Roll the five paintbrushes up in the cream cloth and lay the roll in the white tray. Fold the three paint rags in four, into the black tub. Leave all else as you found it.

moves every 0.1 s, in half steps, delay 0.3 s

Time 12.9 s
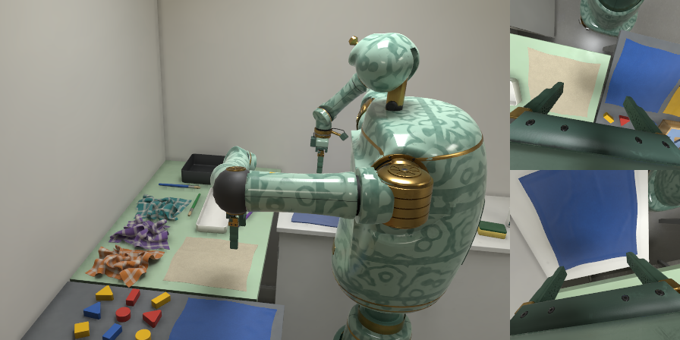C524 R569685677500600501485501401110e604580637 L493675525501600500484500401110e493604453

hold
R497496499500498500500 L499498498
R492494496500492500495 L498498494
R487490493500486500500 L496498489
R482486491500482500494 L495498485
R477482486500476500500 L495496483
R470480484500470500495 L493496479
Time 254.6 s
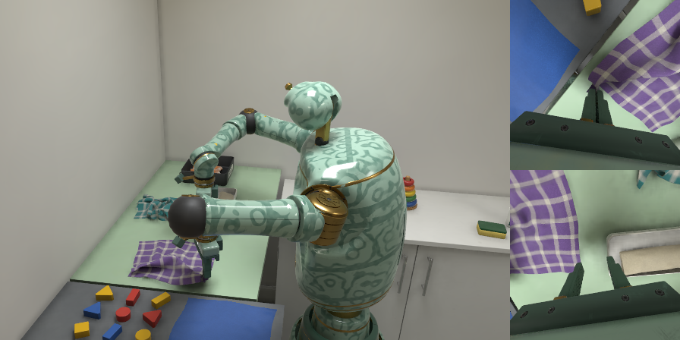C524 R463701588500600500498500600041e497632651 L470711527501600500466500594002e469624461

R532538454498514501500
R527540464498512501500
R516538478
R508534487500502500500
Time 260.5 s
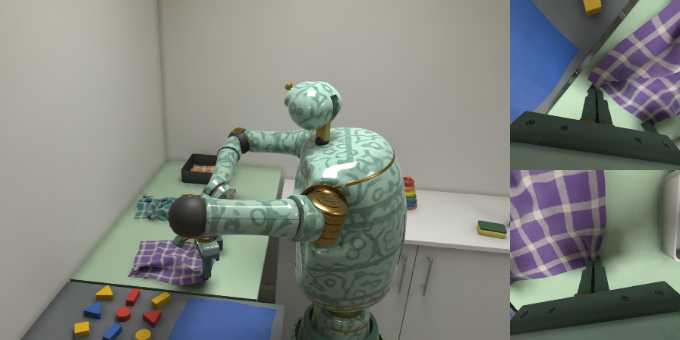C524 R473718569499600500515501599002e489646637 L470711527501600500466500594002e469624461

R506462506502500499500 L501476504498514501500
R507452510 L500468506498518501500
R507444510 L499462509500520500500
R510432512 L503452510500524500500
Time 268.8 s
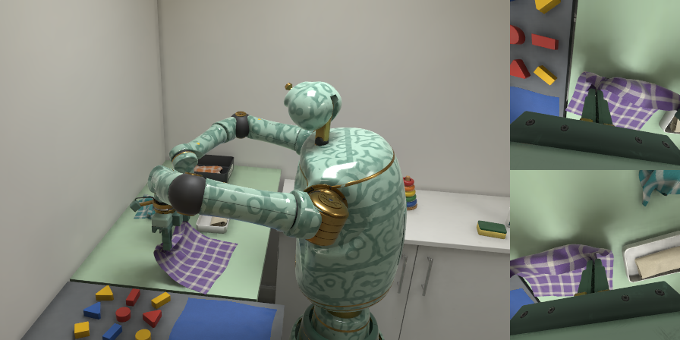C524 R445697582501600500515500599002e489632638 L439697538500600500515500599002e467618474

R459492504 L461494508
R470494503 L470492505
R478494503 L478494503
R490496501
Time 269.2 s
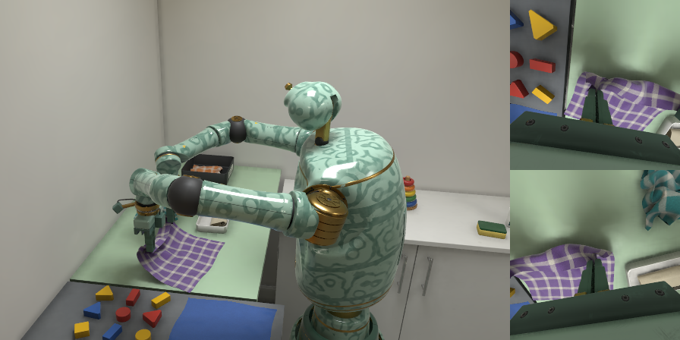C524 R433699584501600500515500599002e486633631 L426699539500600500515500599002e465622481

L498498501500500500500
L500498500
hold
hold
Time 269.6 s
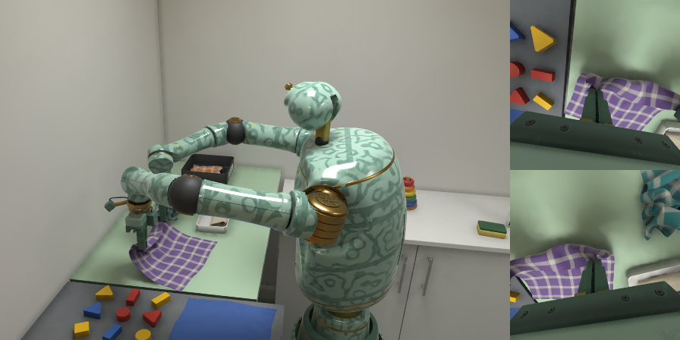C524 R428698584500600500515500599002e485633627 L422698540500600500515500599002e465623484

hold
R508498498500502500500 L506500498
R513500496 L510500497500502500500
R521502493500504500500 L515500495500506500500
R529502493500508500500 L519502494500508500500
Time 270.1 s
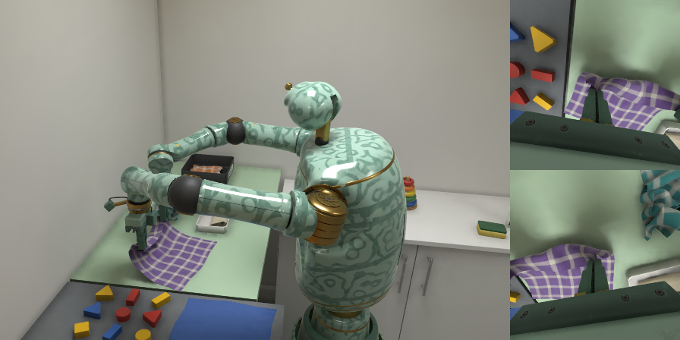C524 R428698584500600500515500599002e485633627 L421698540500600500515500599002e465623485

R539502490500510500500 L525504492500510500500
R544504488500510500500 L529504491500510500500
R550506484500512500500 L534506489500512500500
R556508484500514500500 L540510487500512500500e504488478
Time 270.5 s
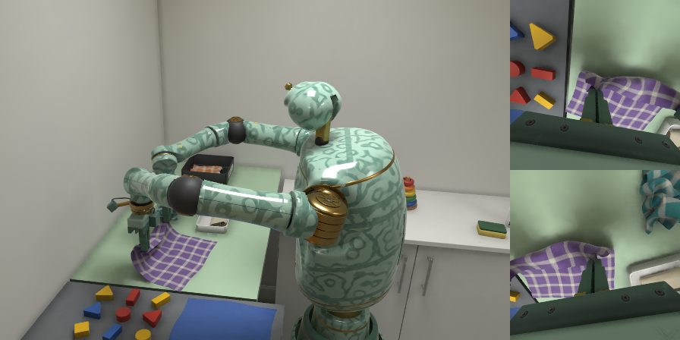C524 R432698583500600500518500598002e486633630 L424698539500600500518500598002e465622482

R558512484500510500500 L544514486499510498500
R558518484499506498500 L546520487499508498500
R553524483499504498500 L546524486
R552528484 L548528485
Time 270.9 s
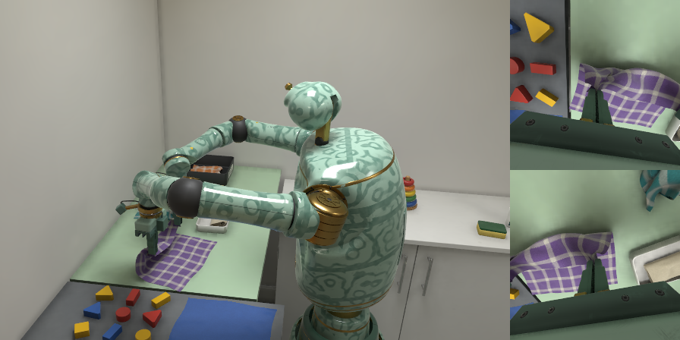C524 R442700580499600500527500596002e488634635 L431700537499600500526500596002e466621477

R548526485 L546526486
R542524487 L542524487
R534520489 L534520489
R527516492 L529518491
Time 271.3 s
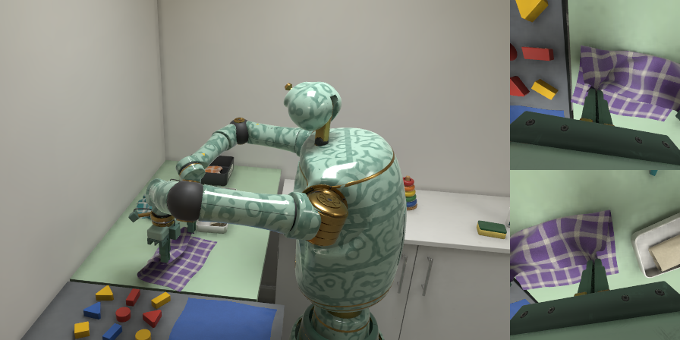C524 R455706577500600500530500595002e489638639 L441706534500600500530500595002e467621471

R522512495 L521512493
R518510497 L516508497
L510504499
hold
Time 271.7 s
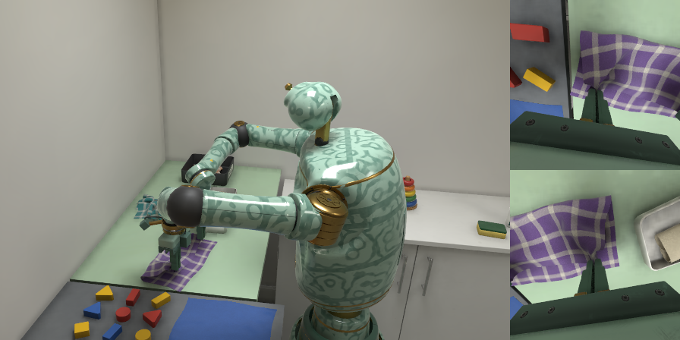C524 R461709575500600500530500595002e490640639 L447710532500600500530500596002e467623469

hold
L500498500
hold
R504500499 L502500499
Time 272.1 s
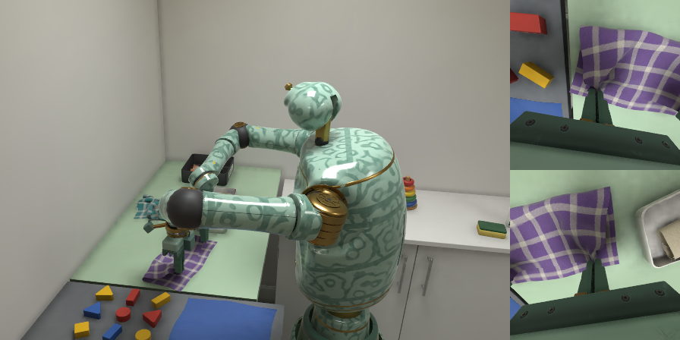C524 R463711574500600500530500595002e490641639 L450711531500600500530500596002e467623468

R510504497 L508504498501500502500
R515510495 L513510496
R521514493 L519514494
R525518492 L523516493
R525518492 L525516492
R521516493 L523516493
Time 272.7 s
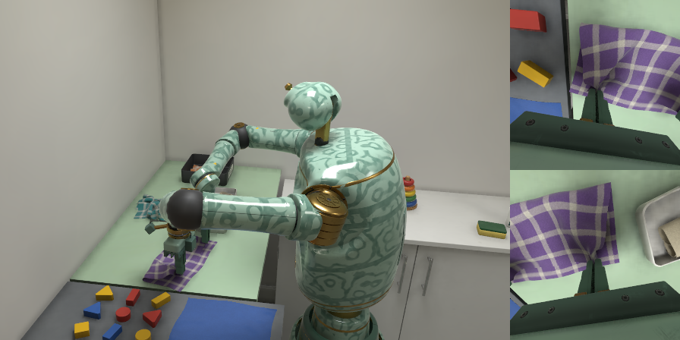C524 R464712574500600500530500595002e490642639 L451712531500600500530500596002e467624468

R515512495 L515514495
R510512497 L510512497
R506510498 L506510498
R502508499502500499510 L502508499500500500510
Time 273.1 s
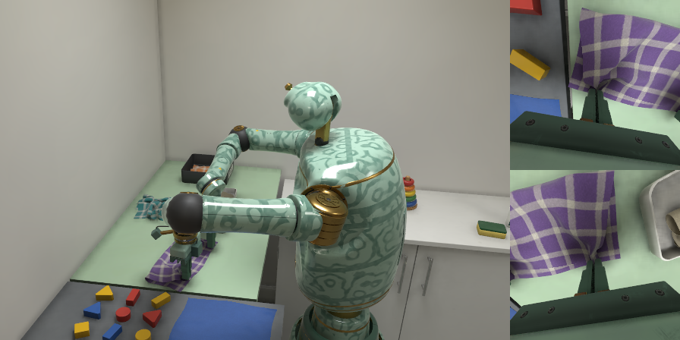C524 R469716572500600500530500595002e490645639 L455716530499600500530500596002e467625466

R501502502502500499507 L499502498500500500507
R502500506500500500505 L499500496500500500505
R503500510 L500500492
R505500509500500500511 L500500492500500500510
